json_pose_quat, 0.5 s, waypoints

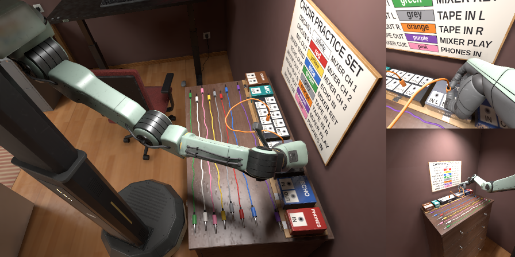R 196 -755 97, 52 23 -82, 40 -92 0, 0, tips 22 42 129, 24 68 131, 8 54 75, -14 52 67. Base. Camera -319 -712 797, 57 32 -76, 36 -92 -12
{"arm": {"position": [0.196, -0.755, 0.097], "rotation": [0.063, -0.934, -0.195, -0.292], "gripper": 0.000, "thumb": [0.022, 0.042, 0.129], "index": [0.024, 0.068, 0.131], "middle": [0.008, 0.054, 0.075], "ring": [-0.014, 0.052, 0.067]}, "base": [0.000, 0.000, 0.000]}

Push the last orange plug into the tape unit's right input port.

{"arm": {"position": [0.196, -0.755, 0.092], "thumb": [0.023, 0.053, 0.123], "index": [0.026, 0.058, 0.125]}}
